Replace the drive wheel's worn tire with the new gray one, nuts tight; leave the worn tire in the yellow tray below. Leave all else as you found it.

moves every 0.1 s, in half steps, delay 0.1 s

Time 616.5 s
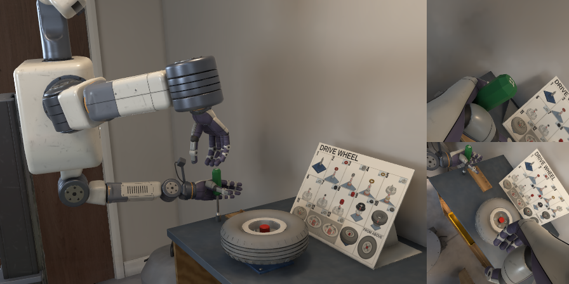C513 R485588585477594476565534568039t515519624i521573625m504574625r487574622l472576609e486526497 L506645688593511465466488407096t515512623i521396625m504394625r488394622l472396602e377625656

L495500503t500487501i500512500m500512500r500511500l501509504
L493500502i500511500m500512500r500512500l501510503
L491500504i500511500m500512500r500512500l500509502
L486498505t500497498i500509500m500511500r500511500l500509501
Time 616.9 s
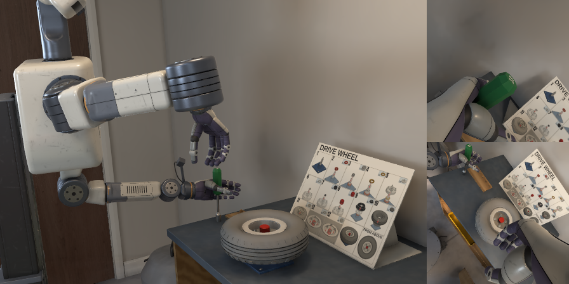C513 R485588585477594476565534568039t515519624i521573625m504574625r487574622l472576609e486526497 L505645688593511465466488407068t515496626i521414626m504412625r488412622l473410608e376625656

L480498507t500492499i500504500m500505500r500505500l500506500
L473496510t500494500i500501500m500501500r500503500l500504500
L468494512501500496500t500489500i500507499m500504499
L465490514502500492500t500496500i500501500m500502500
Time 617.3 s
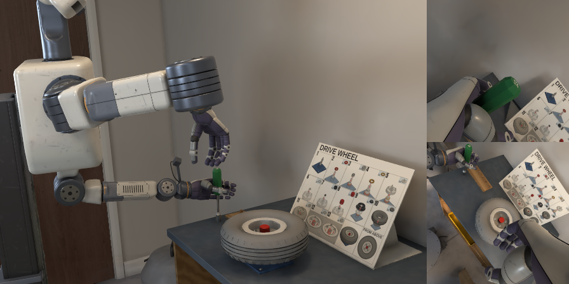C513 R485588585477594476565534568039t515519624i521573625m504574625r487574622l472576609e486526497 L501644690593511465466488407055t515489624i521420626m504419625r488420622l472418609e371624659

L465484514505500487500t500489499i500506500m500504500
L464478513508502484500t500501500i500497500m500499500
L466480510508502484500m500499500
L475482508507502487500
